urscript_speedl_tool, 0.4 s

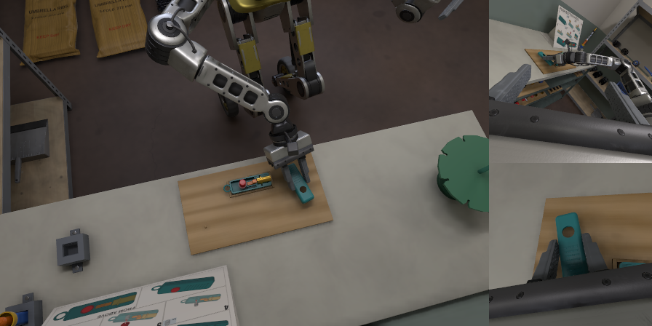R 156 824 247, 34 67 -66, -89 0 -46, 35. L 438 578 627, -66 13 -74, -72 -39 58, 110. Camera 869, 2 94 34, 100 -2 0

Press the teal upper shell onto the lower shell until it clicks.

speedl(in_tool([-0.002, 0.040, -0.031, -0.53, 0.00, 0.48]), a=5) # right
rq_move(198) # right
speedl(in_tool([0.000, 0.000, 0.000, 0.00, 0.00, 0.00]), a=5) # left
rq_move(0) # left
